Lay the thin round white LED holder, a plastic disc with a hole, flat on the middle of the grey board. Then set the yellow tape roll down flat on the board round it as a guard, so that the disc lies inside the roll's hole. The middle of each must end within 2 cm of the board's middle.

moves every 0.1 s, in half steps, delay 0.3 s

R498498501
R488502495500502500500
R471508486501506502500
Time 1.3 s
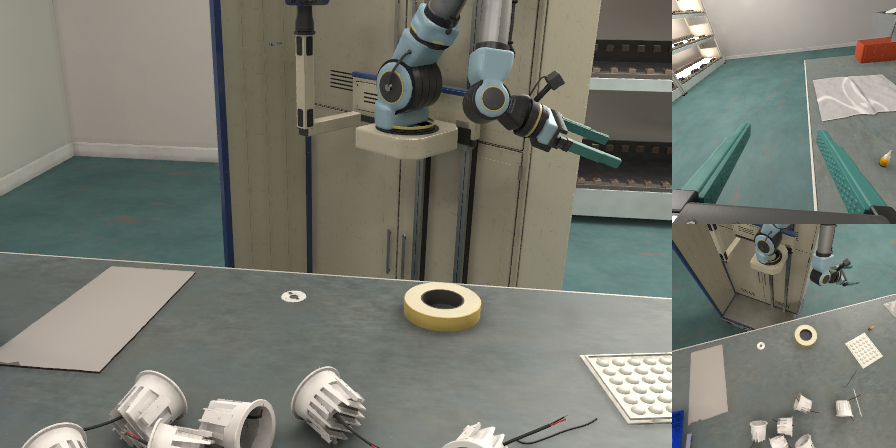C521 R626580561594535499491521403080e572478604

R447516475502512503500
R423520463505520504500
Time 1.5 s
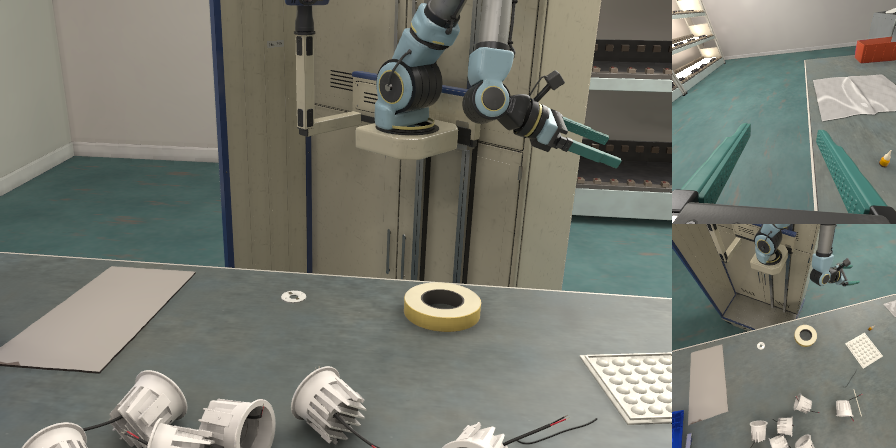C521 R626580561594535499491521403080e572478604

R408526456507526508500
R401530453508530509500e482508473
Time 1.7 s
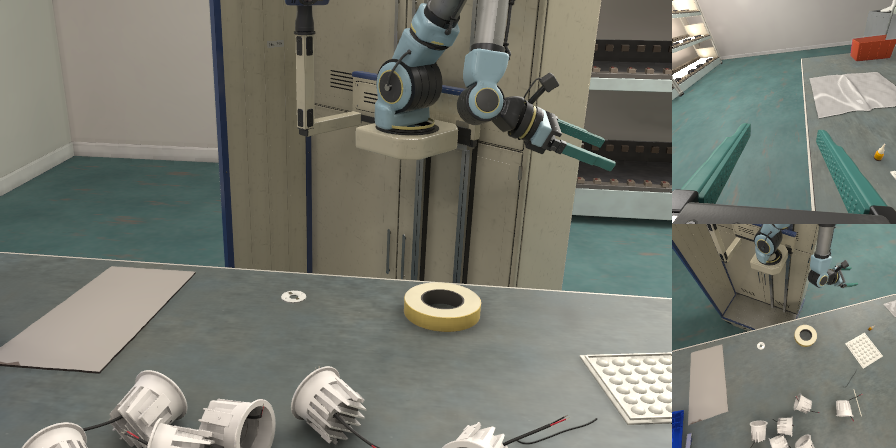C521 R622582559593536497488521403080e572478603

R401530453508532509500e486510476
R407528454508534509479e484508479
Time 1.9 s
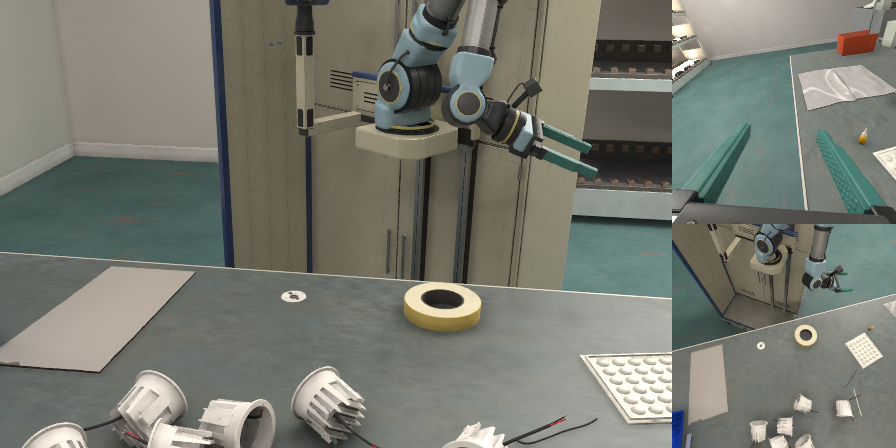C521 R613584555592538489480523405080e570479600

R411528457508536509500e481504483
R413526460509536511500e482506485
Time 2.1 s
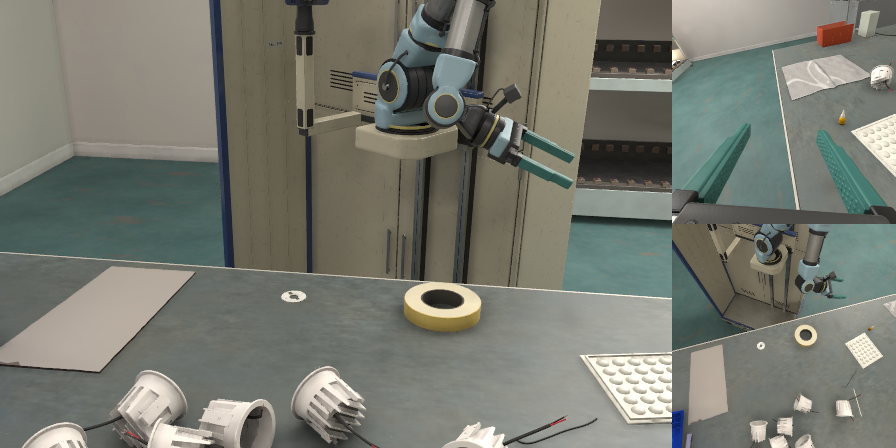C521 R602588550589542480468525409080e567480597

R414526462509534511500e488504486
R416524466508534509500e489502488
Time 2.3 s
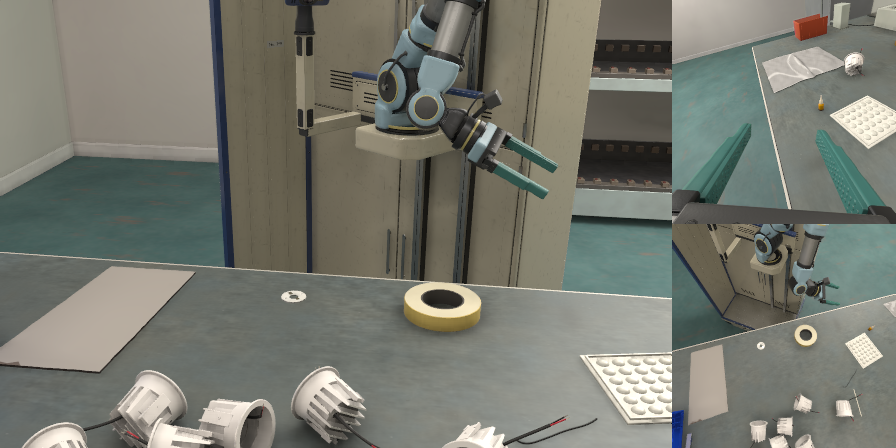C521 R594590546585544473459526413078e566481595

R417526467508536509500e491504489
R419524471509536511500e495504491
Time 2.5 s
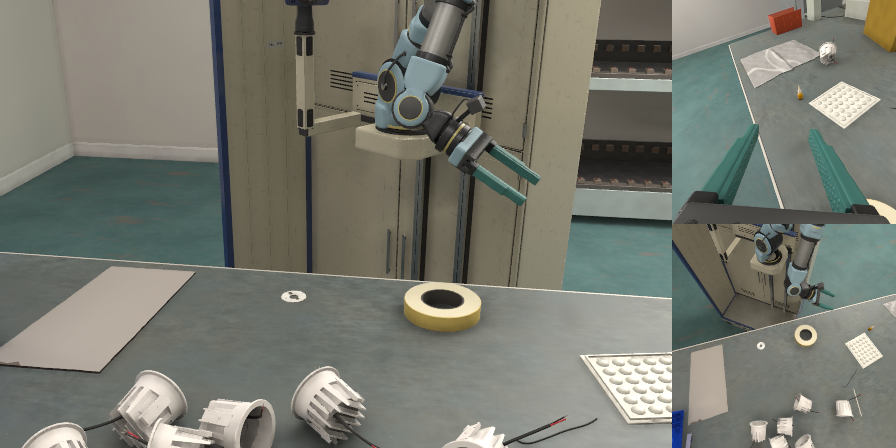C521 R582593541578550461444527422059e564482593

R419524471507536512500
R421522474506534510500
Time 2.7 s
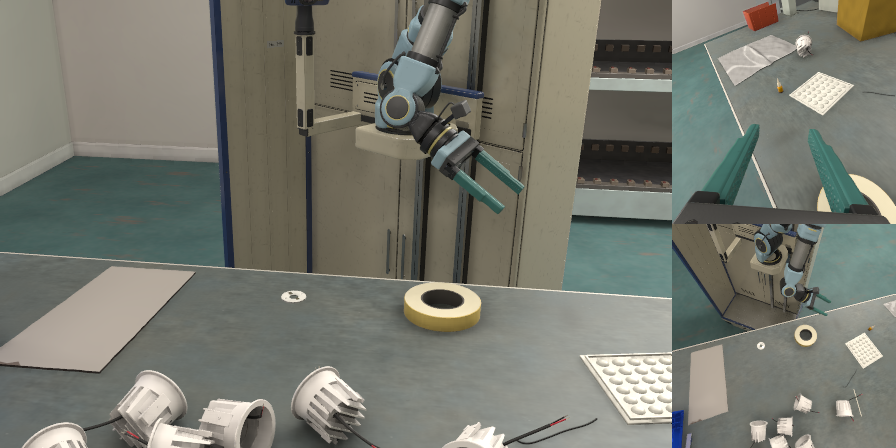C521 R573596537571553453434527430059e562482591

R417524476508536509500
R416524479509536511500
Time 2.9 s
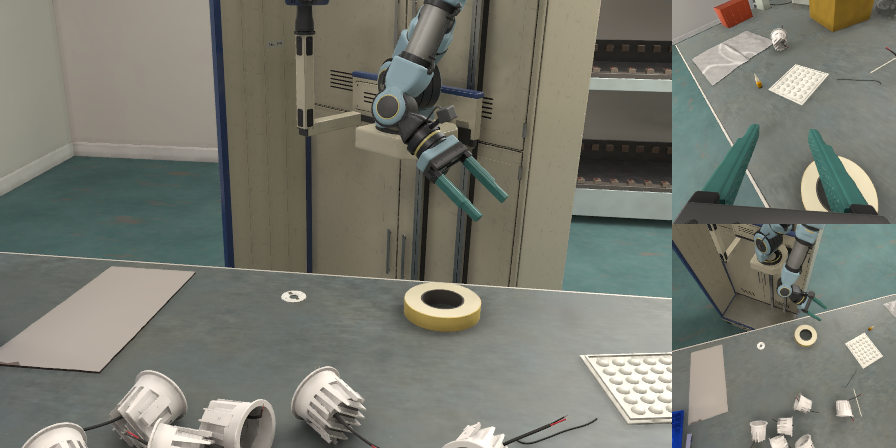C521 R565599534562558446424526441059e562483590

R417524481509534511500e505512488
R416524482509534511500e507516484
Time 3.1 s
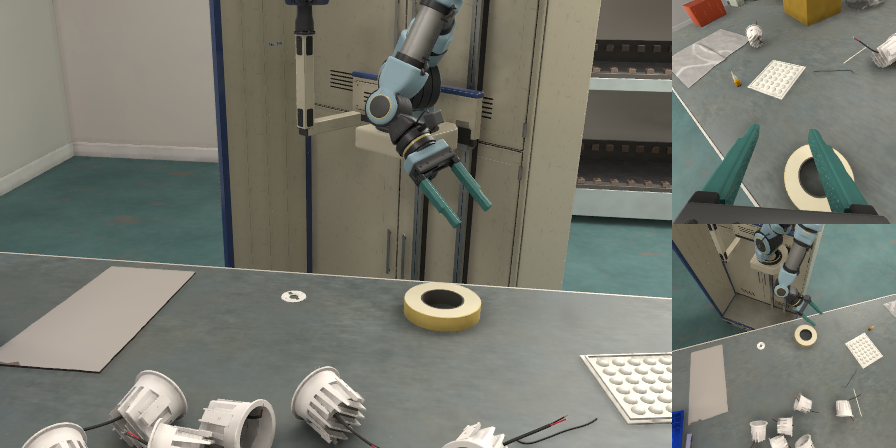C521 R556602531552561440416525452059e561483589

R415524484508536509500
R412524488508536509500
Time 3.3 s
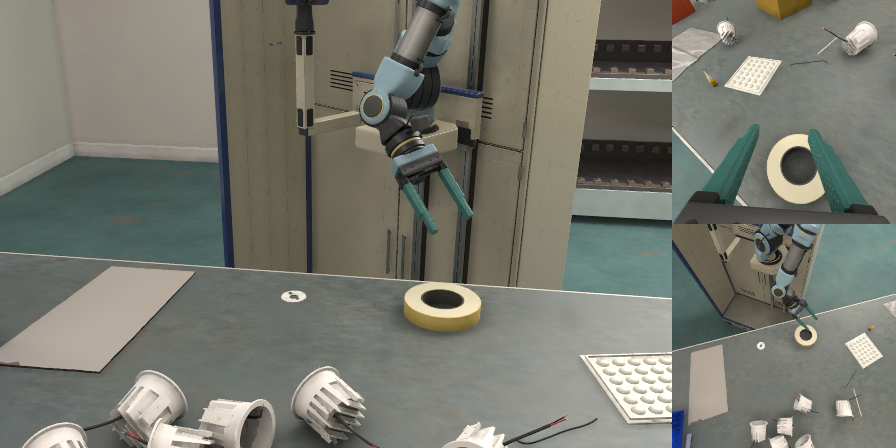C521 R547604529542565436409523464059e560484587

R411526494509536511500
R408526500509536511500
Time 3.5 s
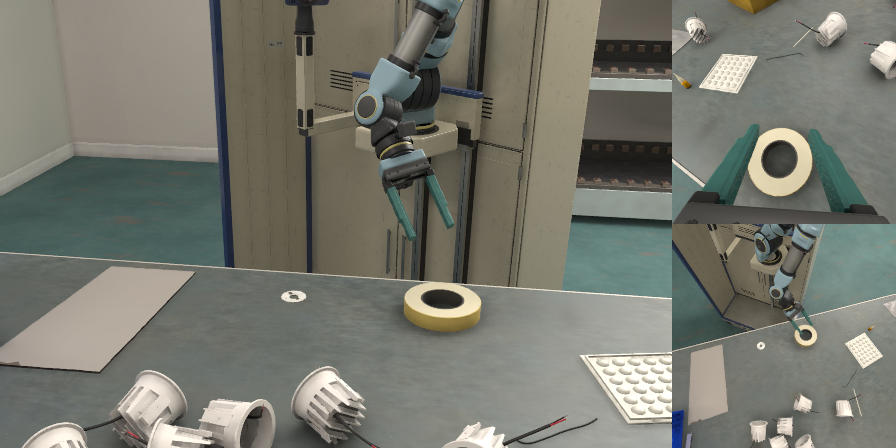C521 R538607527531568434405521477059e561486585

R406528508508536509500
R403528516506534510500e502530467
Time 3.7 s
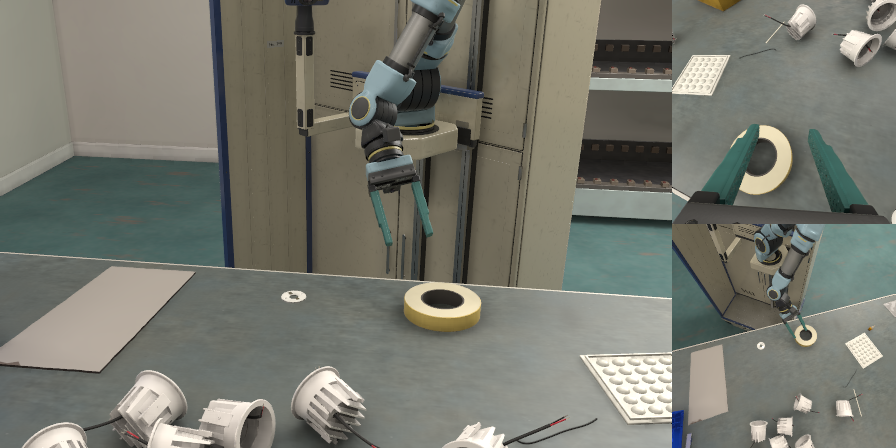C521 R528610526520571433402518490059e561488583

R402528531507534512500e501534465
R401530548509534511500e493534465
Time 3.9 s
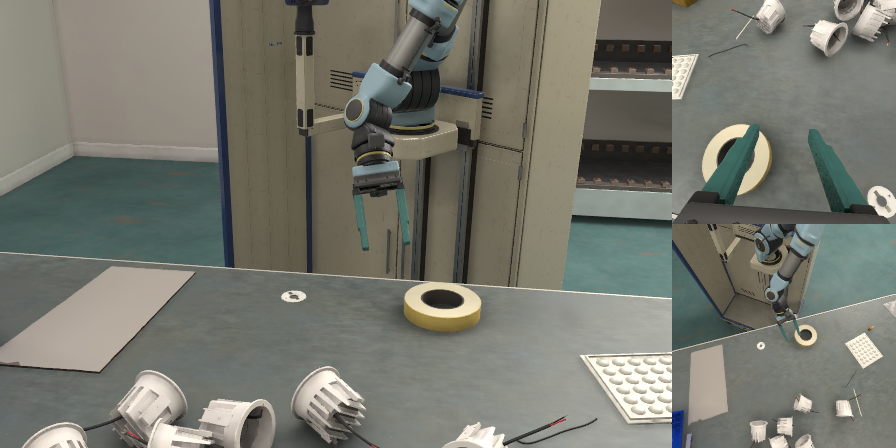C521 R518613526508574433401514504059e560490581

R402530559508534509500e484536461
R406532561508530509500e478544457
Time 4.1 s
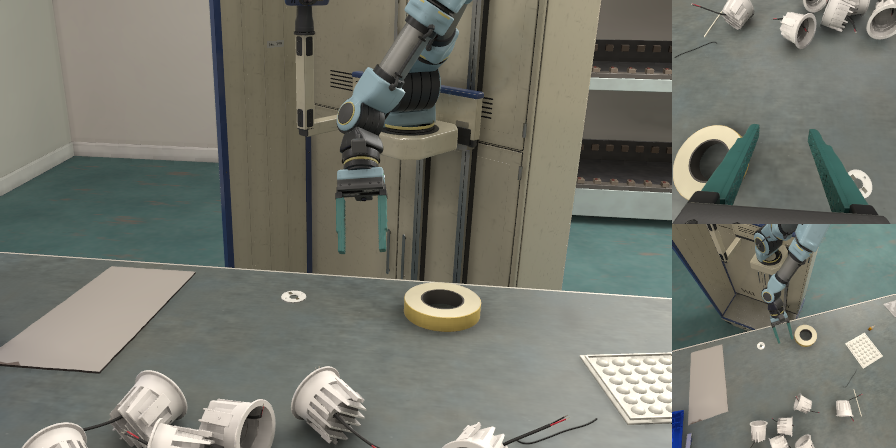C521 R508616528497576435402510516059e560493577

R413540557507524508500
R427550549503518505500
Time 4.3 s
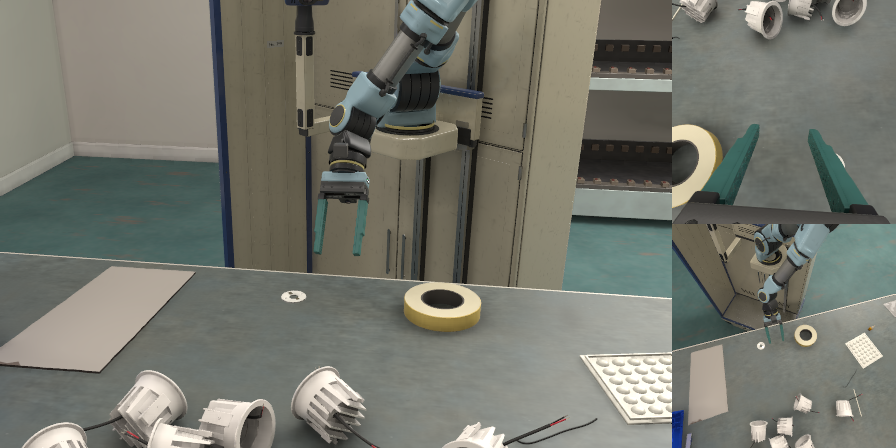C521 R497620534486577438404506529059e559497573

R450550533502510503500
R477544516
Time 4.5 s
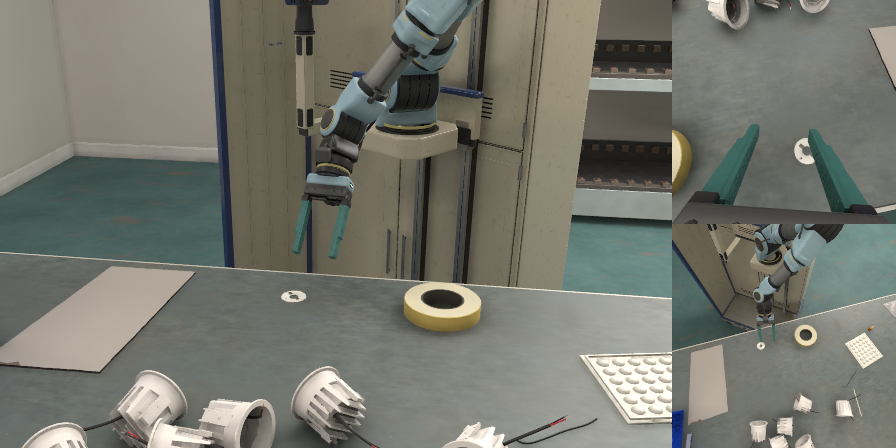C521 R487623540477578442408502539059e556501569

R496528505
R501512502
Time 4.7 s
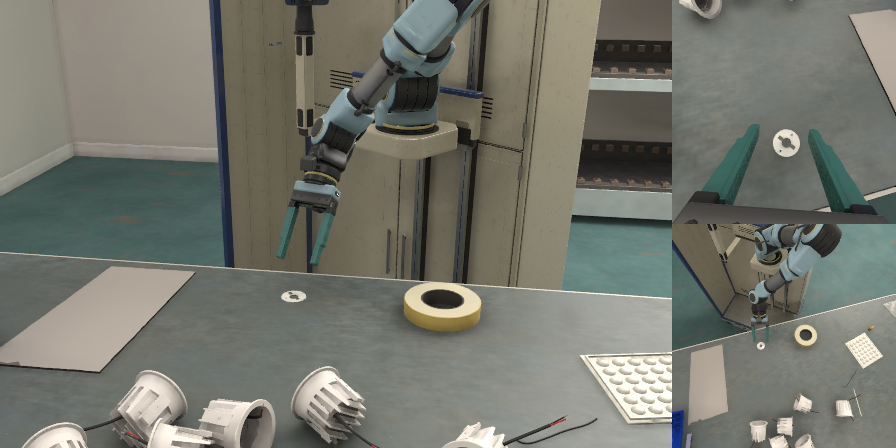C521 R480629545473578444410501544059e552508563

hold
hold
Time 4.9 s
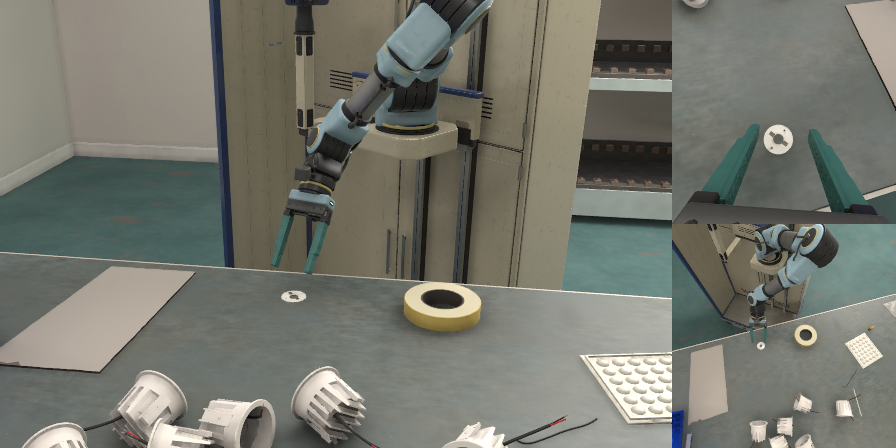C521 R478634546472579445411500545059e549514558

hold
hold
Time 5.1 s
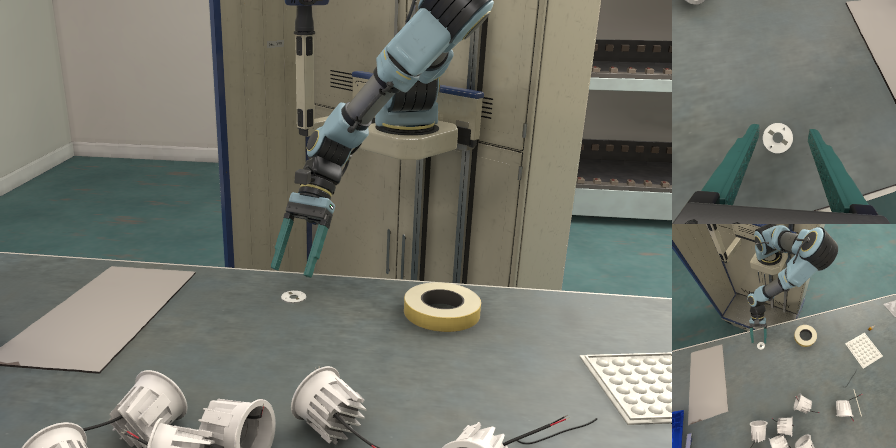C521 R478635546472579445411500545059e549516557

hold
R501496502
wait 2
R500502500
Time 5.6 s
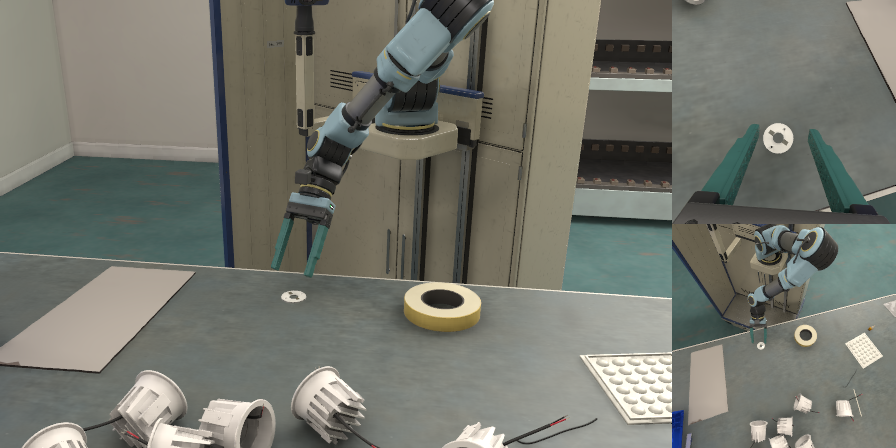C521 R478635546472579445411500545059e549516557

R501518495
R502534492
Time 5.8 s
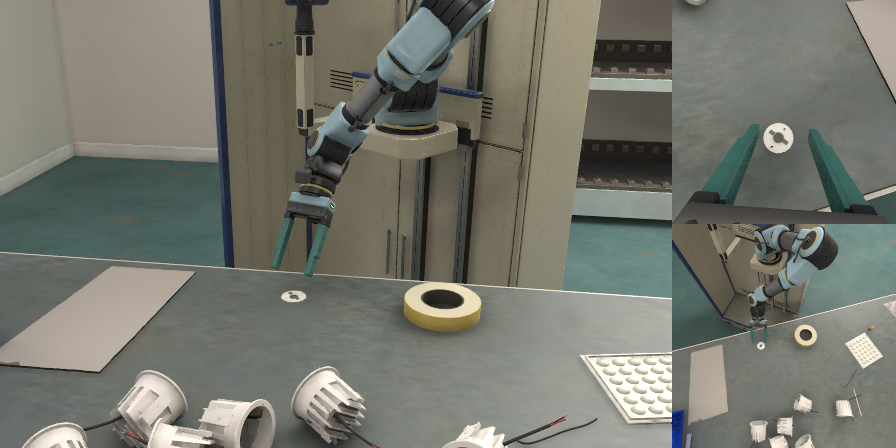C521 R478634546472579445411500545059e549516558

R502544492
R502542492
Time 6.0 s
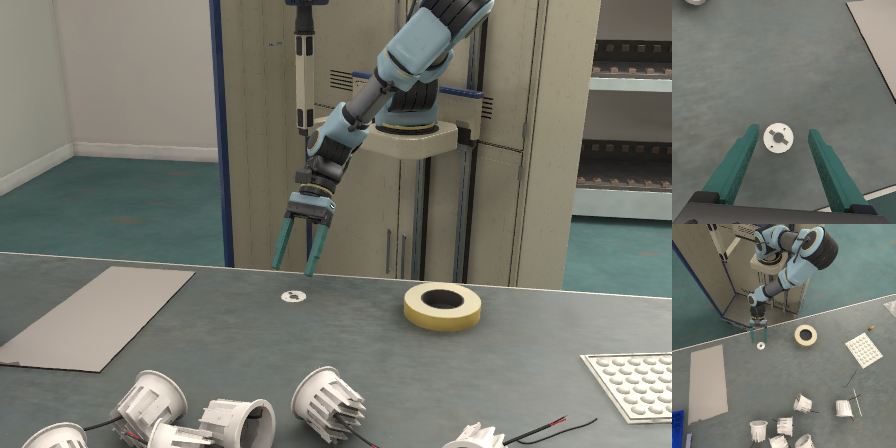C521 R478635546472579445411500545059e549516557

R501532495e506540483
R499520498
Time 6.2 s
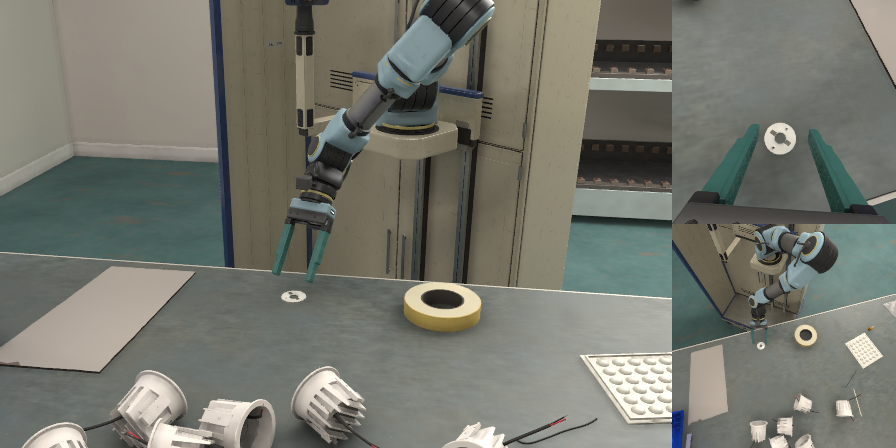C521 R479637545472579445411500545059e549520555

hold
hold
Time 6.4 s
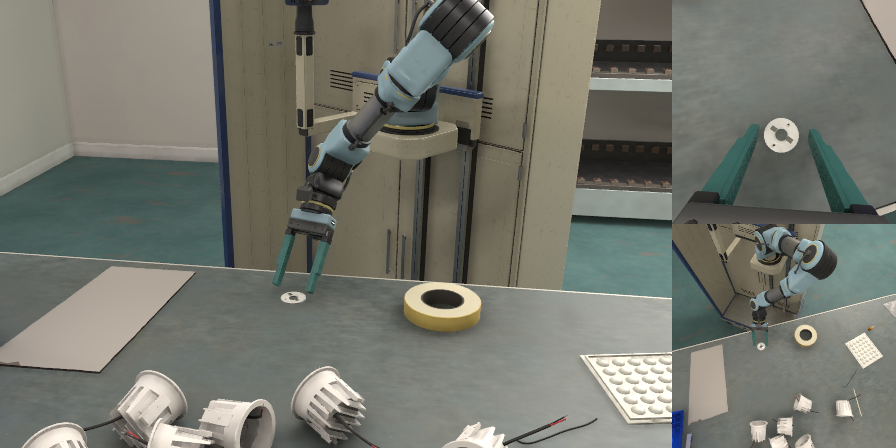C521 R479642544473579445410500545059e549525553

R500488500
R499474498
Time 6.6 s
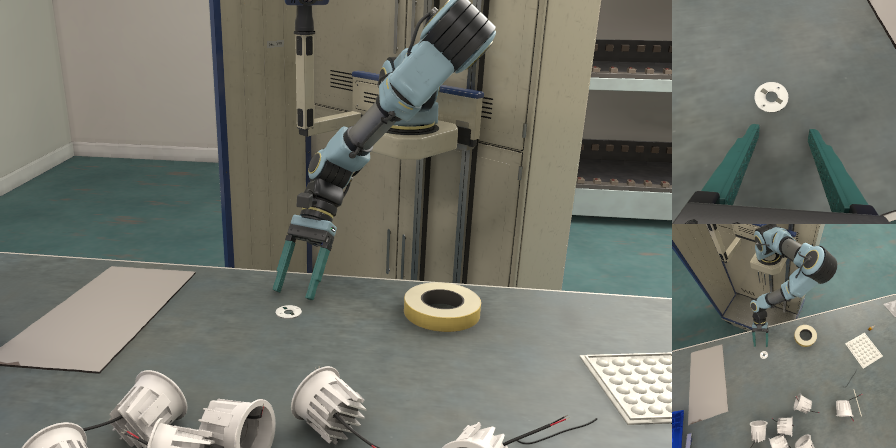C521 R479646544472579445411500545059e550528552

R499460487500502500500
R500460472498502501500
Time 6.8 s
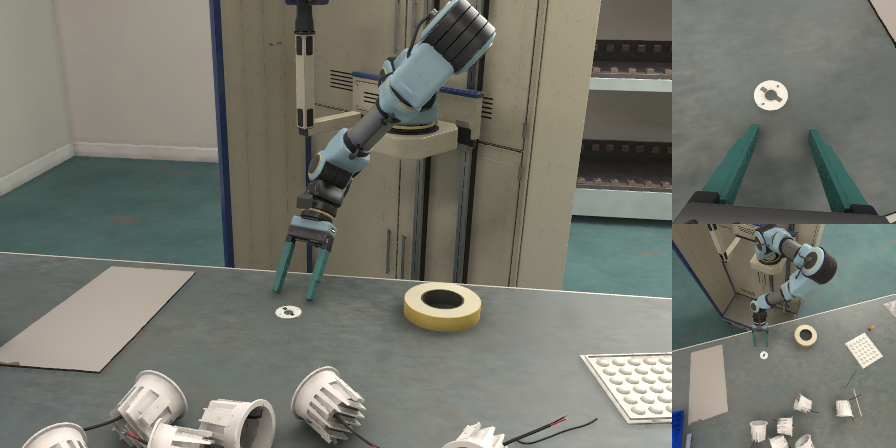C521 R479646544472579445411500545059e550528552

R500474456498504501500
R499492450498504501500
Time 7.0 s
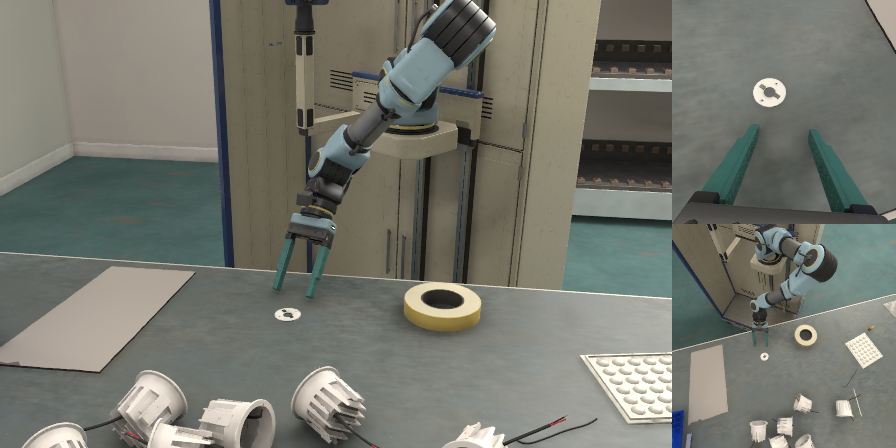C521 R479643543472579445411500545059e550525553

R500500456
R499500470498502501500
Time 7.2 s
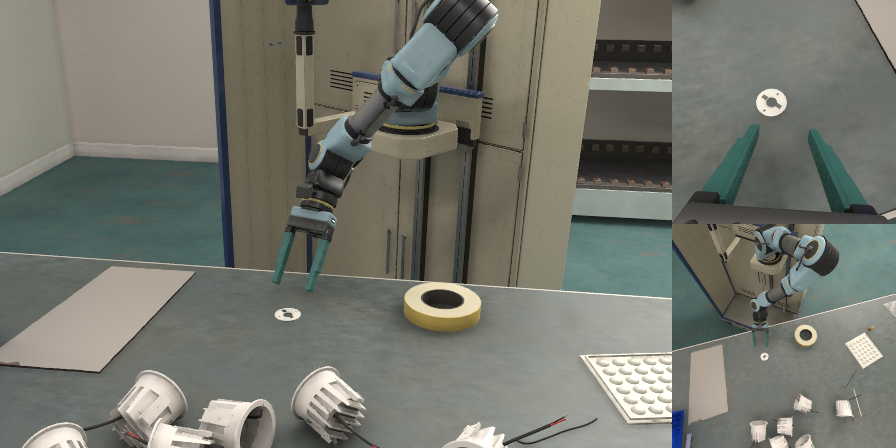C521 R479639540472578445411500545059e551520555

R499498487
hold
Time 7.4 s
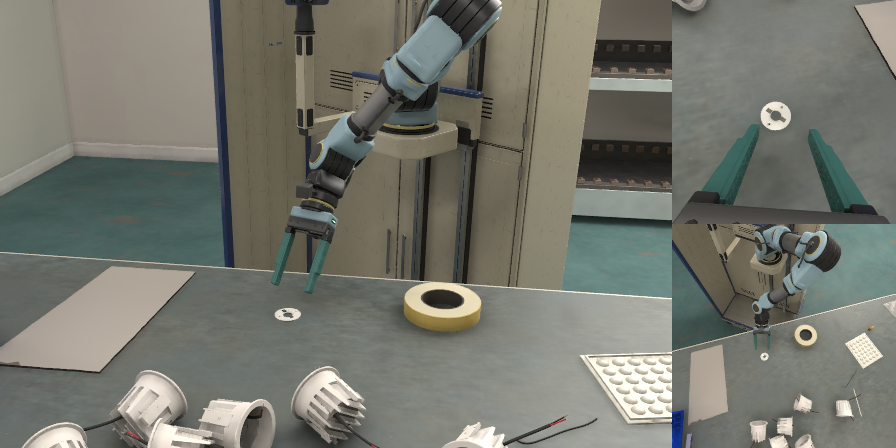C521 R479638535471578445412500547059e553519556

hold
hold
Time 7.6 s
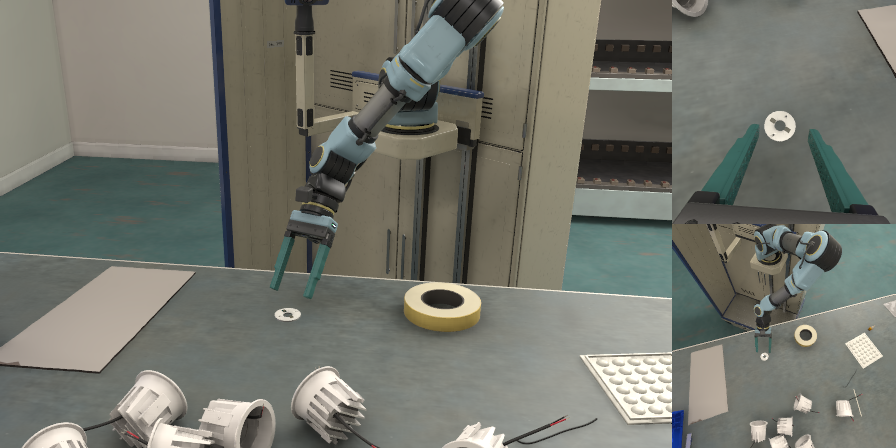C521 R479638531470578445412500547059e553519556

hold
R498500501
hold
R499500503
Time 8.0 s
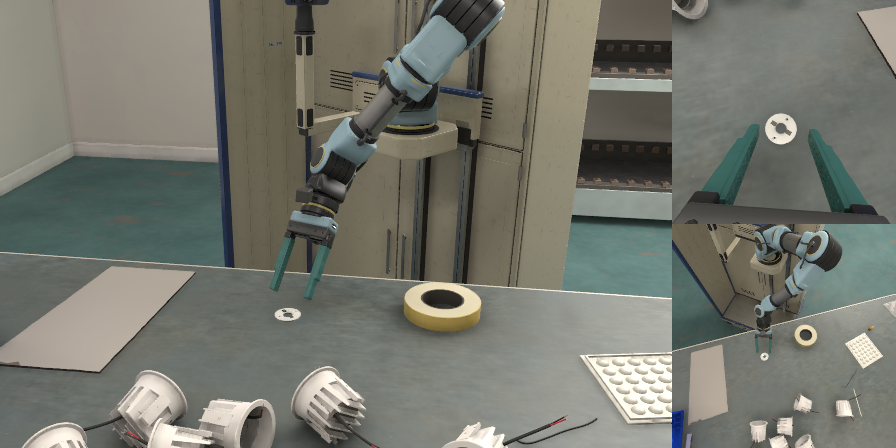C521 R479638531470577444412500548059e554519556

hold
hold
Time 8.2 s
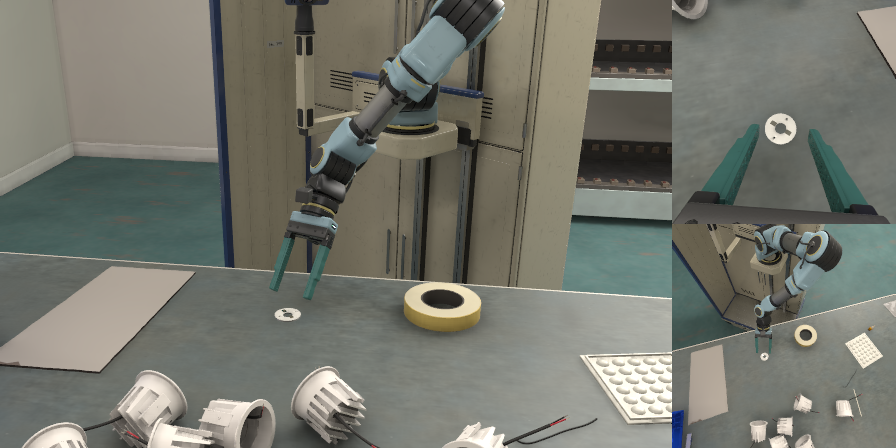C521 R478638531470577444412500548059e554519556

R497510490
R495520480
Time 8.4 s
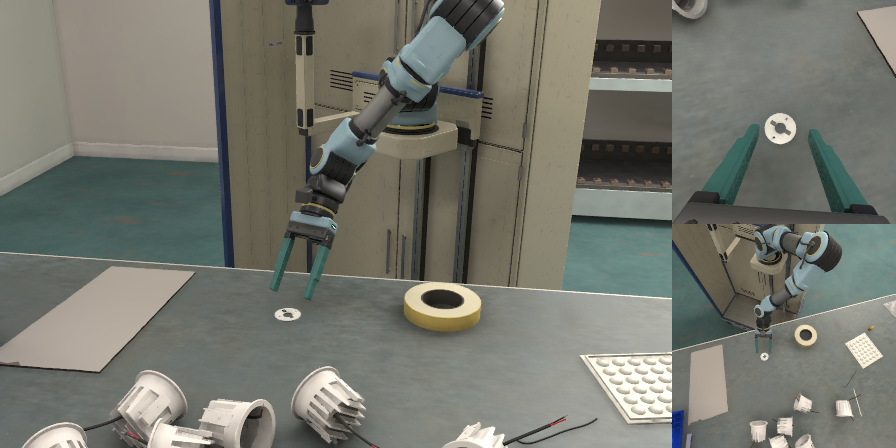C521 R478638531470577444412500548059e553519556

R495528480
R495528484
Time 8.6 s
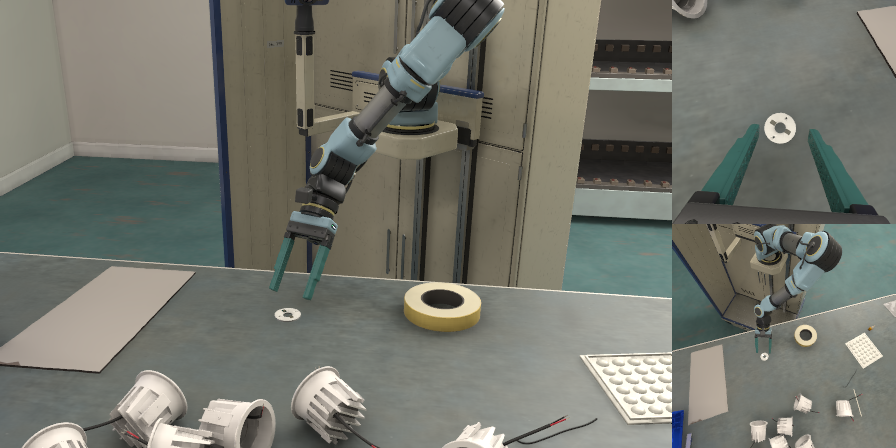C521 R478638531470577444412500548059e553519556

R497522490
R497512495
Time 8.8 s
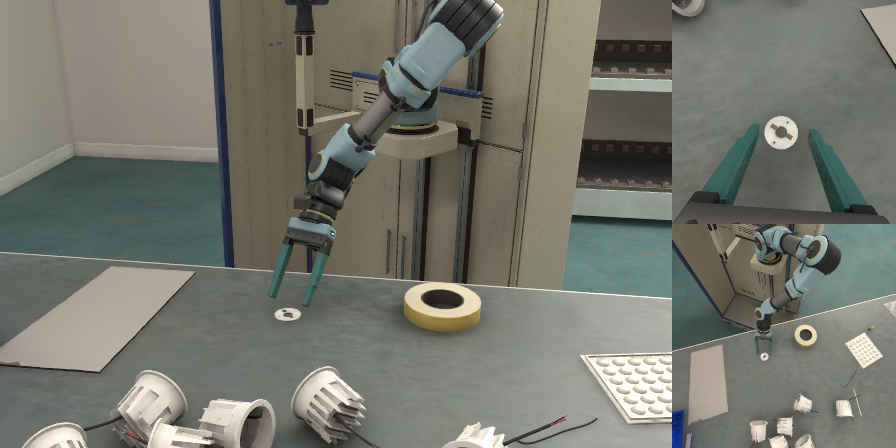C521 R478641528470578444412500548059e553521555

hold
R498502501
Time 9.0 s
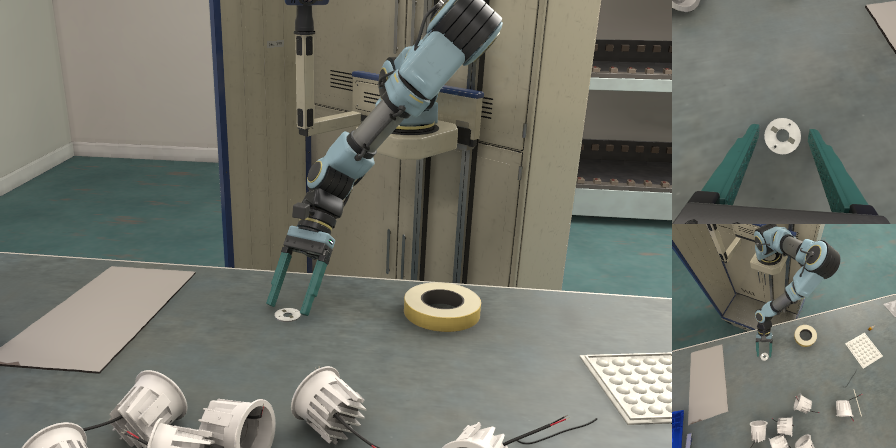C521 R477645527470578445412500548059e553525553

hold
hold
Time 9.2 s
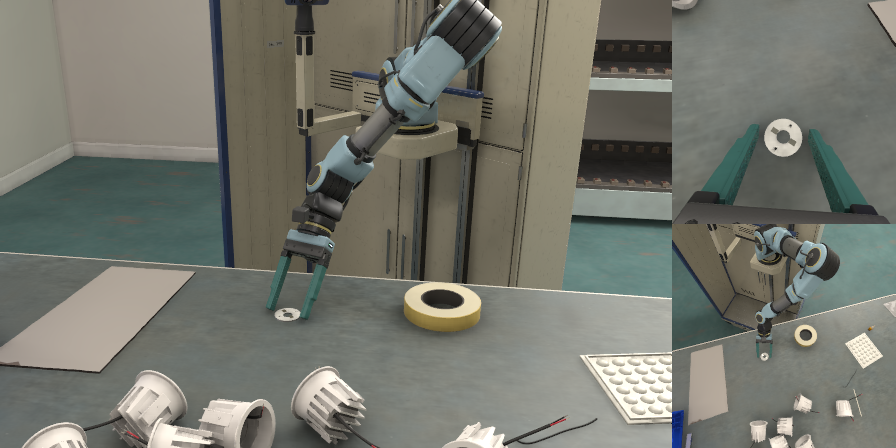C521 R477646526470577444412500548059e552526553

R500500500500500500497
R500498500
R499498498500500500497
R500498500500500500497
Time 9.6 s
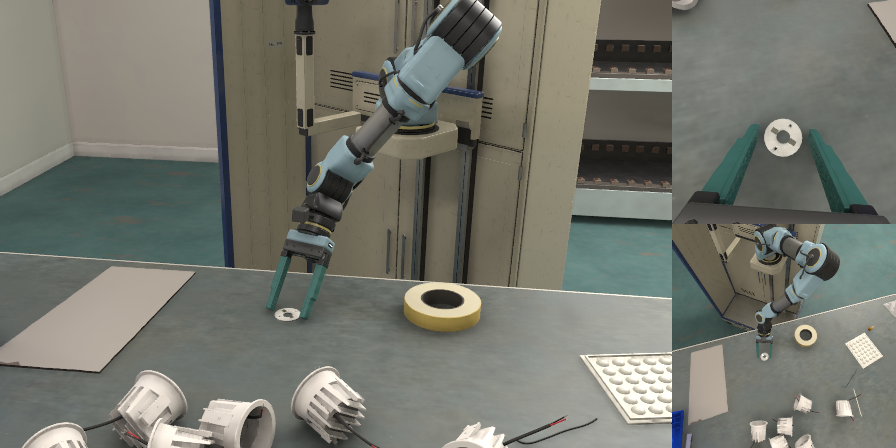C521 R477646526470577444412500548059e552526553

R498498501500500500497
R500498500500500500497
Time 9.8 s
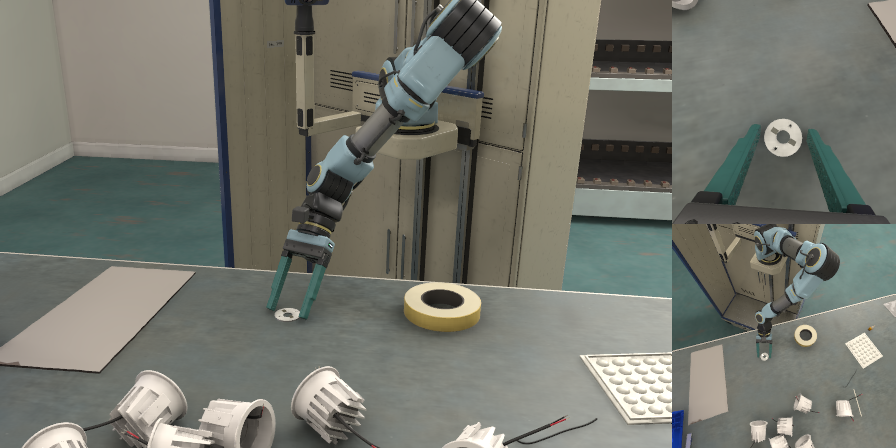C521 R477646526470577444412500548056e552526553

R500498500500500500497
R501498502500500500497
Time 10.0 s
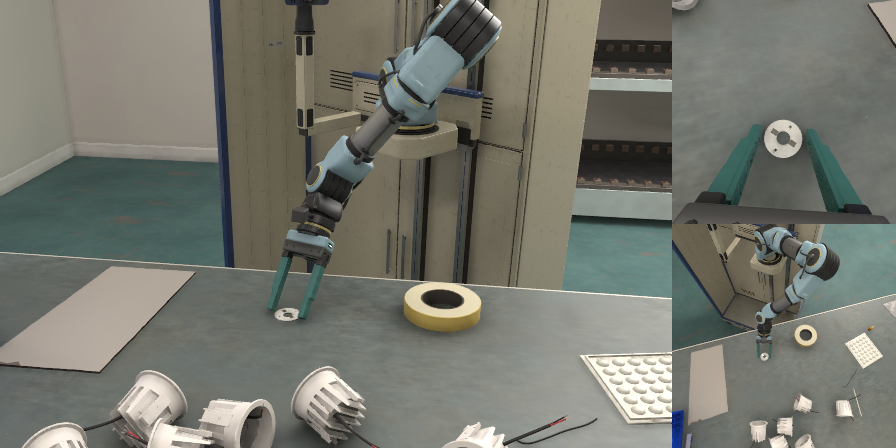C521 R477646526470577444412500548053e552526553

R499498503500500500497
R500498500500500500497
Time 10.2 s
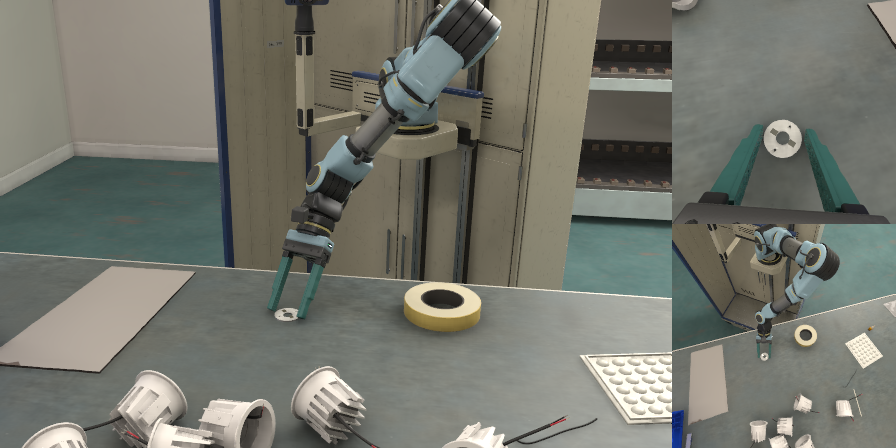C521 R477645526470577444412500548050e552526553

R500498500
R501496502500500500497
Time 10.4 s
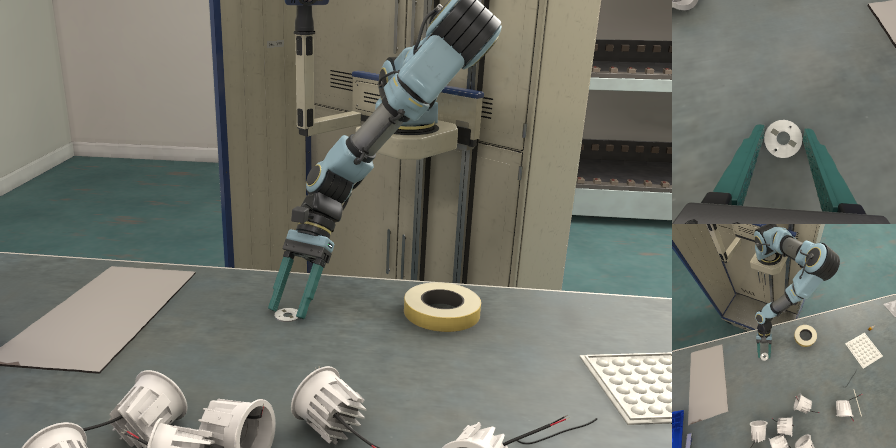C521 R477645526470577444412500548047e552526553

R501482502500500500497
R500466500500500500497
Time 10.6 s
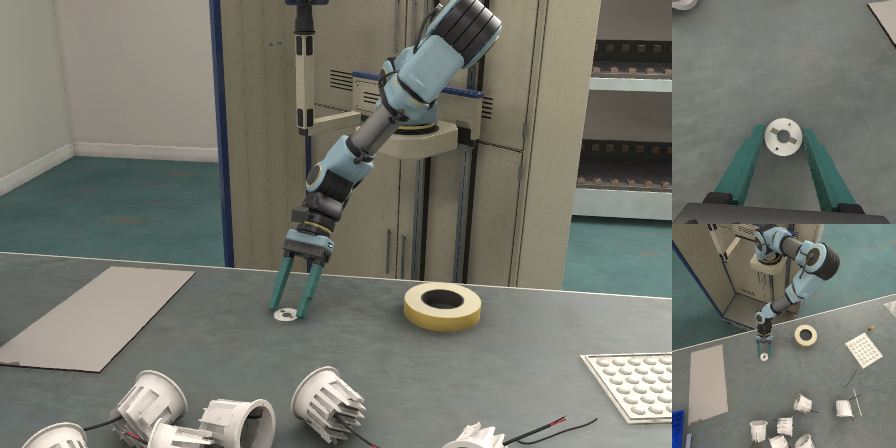C521 R477645526470577444412500548046e552526553

R498458501e506464518
R499460503500500500497e506466518
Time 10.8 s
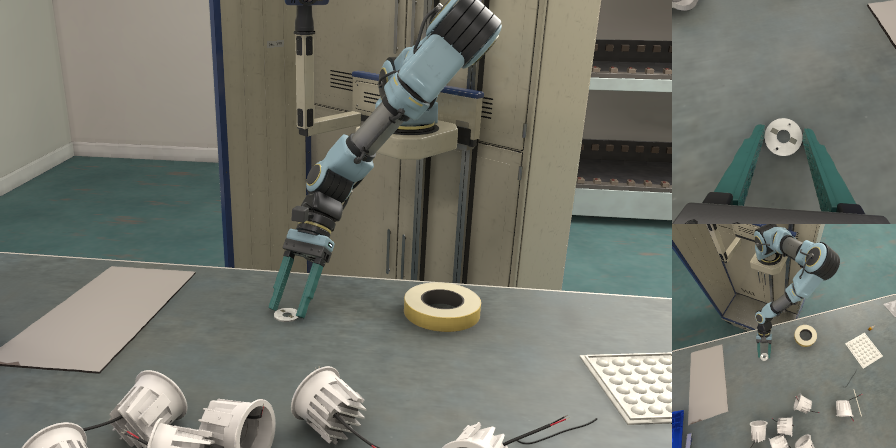C521 R477645526470578445412500548046e552526553

R501474502
R500490500
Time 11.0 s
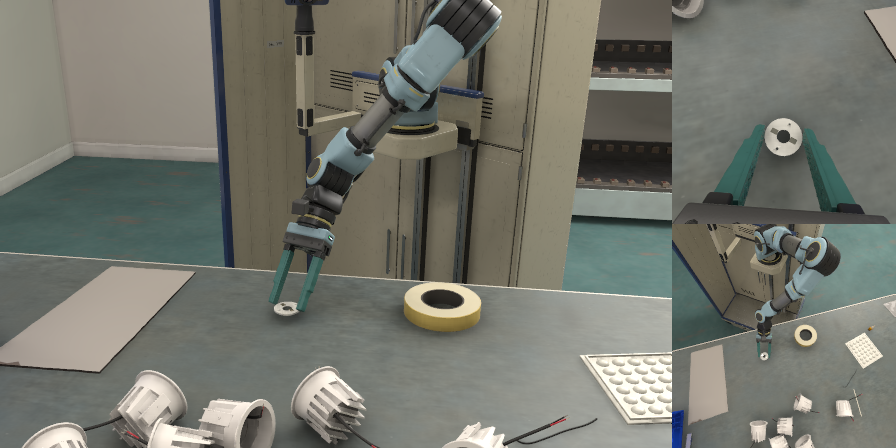C521 R477641526470578444412500548046e552522554

hold
hold
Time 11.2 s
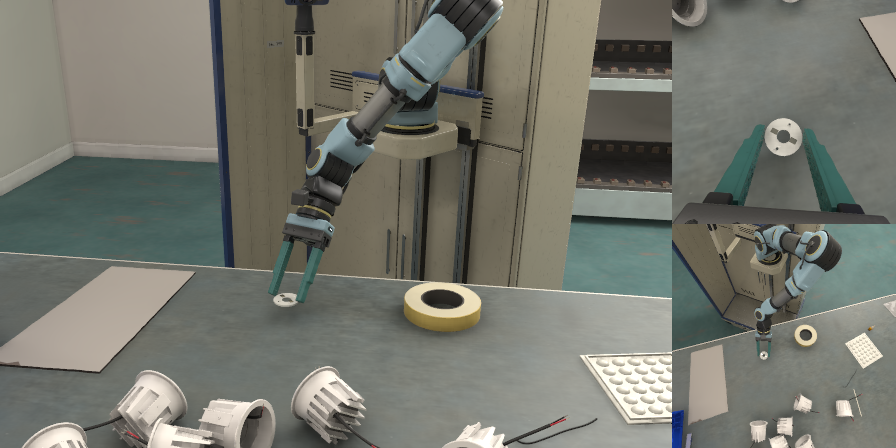C521 R477638526470578444412500548046e553519556

R482496501
R460492502
R435488503
